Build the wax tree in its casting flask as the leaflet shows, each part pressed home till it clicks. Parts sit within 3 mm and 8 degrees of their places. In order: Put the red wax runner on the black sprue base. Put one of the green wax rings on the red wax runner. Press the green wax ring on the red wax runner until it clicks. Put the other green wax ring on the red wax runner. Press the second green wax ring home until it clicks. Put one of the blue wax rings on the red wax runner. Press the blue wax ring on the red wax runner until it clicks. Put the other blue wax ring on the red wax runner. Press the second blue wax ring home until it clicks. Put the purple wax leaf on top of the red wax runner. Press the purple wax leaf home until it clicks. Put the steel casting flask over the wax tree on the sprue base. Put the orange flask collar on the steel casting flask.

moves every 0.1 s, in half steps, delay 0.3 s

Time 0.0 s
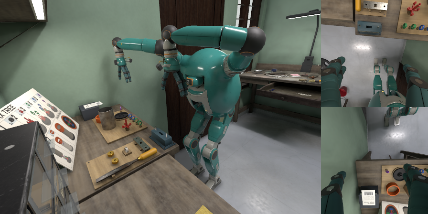C522 R430549516500600500560500420126t500425646i512574647m488574647e499503492 L509549421500600500439500579126t500575645i512426647m488426647e578503395

hold
B502502504
B509507515
B518514529
B526522543
B532528555
B536532563
B539535568
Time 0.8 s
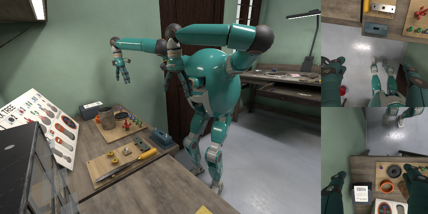C522 R429549502500600500565500424126t500425646i512574647m488574647e500503484 L514548411500600499435500576126t500575645i512426647m488426647e583503391

B540537571
B539536569
B537533566
B533529558
B527524548
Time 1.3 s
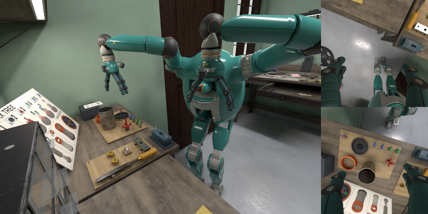C522 R436549436500600500582500443126t500425646i512574647m488574647e508503439 L541549370500600500418500557126t500575645i512426647m488426647e611503369

B520517535
B512510521
hold
hold
R498500511500498500500t500501500i500499500m500499500 B500500500
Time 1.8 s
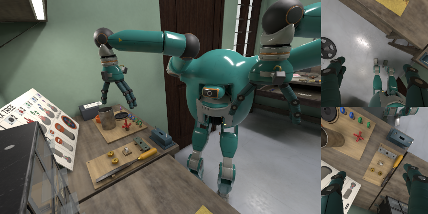C522 R452549391500600501591501458126t500425646i512574647m488574647e524503404 L568549344500600500409500541126t500575645i512426647m488426647e639503356

R498500514t500510500i500490500m500490500
R499500516500496500500t500512500i500488500m500488500
R498500524500494500500t500511500i500489500m500489500
R494500536500494500500t500508499i500490499m500490499
R494502539500494500500t500507500i500489500m500489500
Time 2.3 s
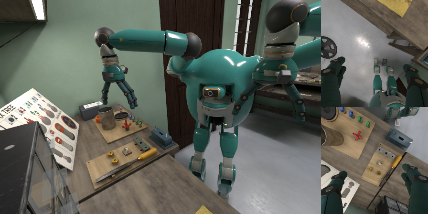C522 R452549392500600501592501460120t500430646i512568647m488568647e525503402 L568549344500600500409500540126t500575645i512426647m488426647e641503355

R495506541500492500500t500506500i500489500m500489500
R494508546500492500500t500506500i500488500m500488500
R492510553500490500500t500507500i500489500m500489500
R493514555500490500500t500508500i500489500m500489500
R493518555500490500500t500508500i500488500m500488500
